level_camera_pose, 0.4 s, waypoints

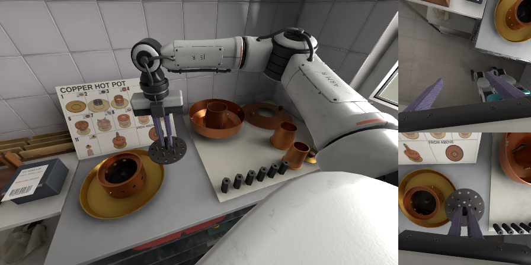R -108 344 368, 1 100 0, 99 -1 14, 13. L -390 238 -68, 0 100 0, 77 0 64, 128. Base. Head -40 40. Camera 1367, 0 64 77, 100 0 0
R473586342501600500599499514013 L403559233500600500577500564128 B500500500 E500500

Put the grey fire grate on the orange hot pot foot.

R439588332500600501599500514000
